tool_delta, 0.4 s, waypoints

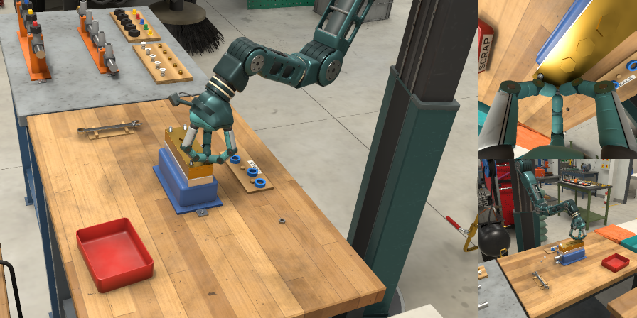R -10 688 1021, -3 100 -8, 82 7 56, 8, tips 0 -11 136, 11 6 136, -11 6 136. Base. Camera 807, 5 55 83, 100 -9 0

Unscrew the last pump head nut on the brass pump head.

R503501502501502524504t500497500i501501500m499501500 B500500500
